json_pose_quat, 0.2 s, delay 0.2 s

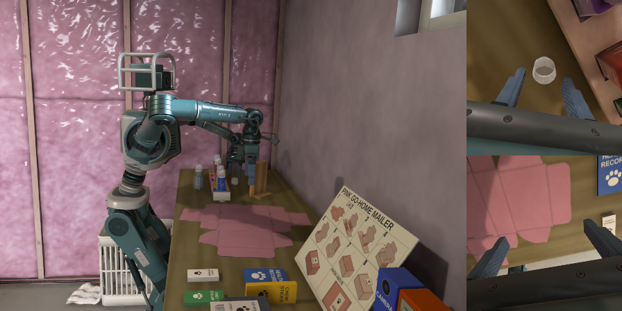R 434 -416 1081, 0 0 -100, 0 -100 0, 110. L 446 385 878, 0 0 -100, -73 68 -1, 53. Base. Camera 283 -1680 1424, 7 98 -21, 100 -6 4
{"right": {"position": [0.434, -0.416, 1.081], "rotation": [0.000, -1.000, 0.000, 0.000], "gripper": 0.110}, "left": {"position": [0.446, 0.385, 0.878], "rotation": [0.002, -0.400, 0.917, -0.002], "gripper": 0.053}, "base": [0.000, 0.000, 0.000]}

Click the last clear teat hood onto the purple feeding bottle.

{"left": {"position": [0.445, 0.386, 0.845]}}
